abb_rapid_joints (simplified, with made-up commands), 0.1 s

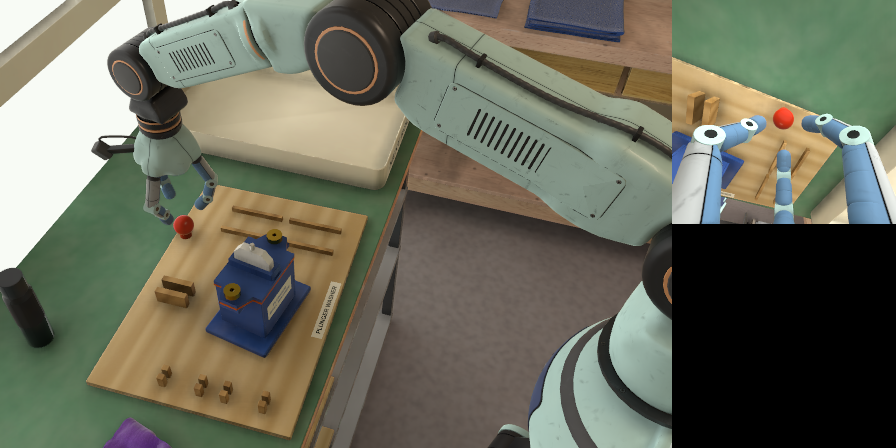R joints -7 62 49 -1 61 83, 653 87 83, 0 0 -100, 26 -97 0, 47, tips 0 -32 147, 27 16 147, -27 15 147. Torso joints 271. Base. Camera 4 525 814, 42 -55 -72, -79 -62 1
MoveAbsJ [-7.3,62.1,49.0,-1.4,60.8,82.9], v10, fine, tool0;
g_MoveTo 47.0;
Set_thumb [0.0,-31.6,146.7];
Set_index [27.1,15.9,146.9];
Set_middle [-27.3,15.5,146.8];
Set_torso [270.9];
Set_base [0.0,0.0,0.0];

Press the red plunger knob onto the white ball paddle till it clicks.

MoveAbsJ [-7.3,62.3,48.9,-1.4,60.6,82.9], v10, fine, tool0;
g_MoveTo 47.2;
Set_thumb [0.0,-31.7,146.7];
Set_index [27.3,15.8,146.9];
Set_middle [-28.1,16.2,146.4];
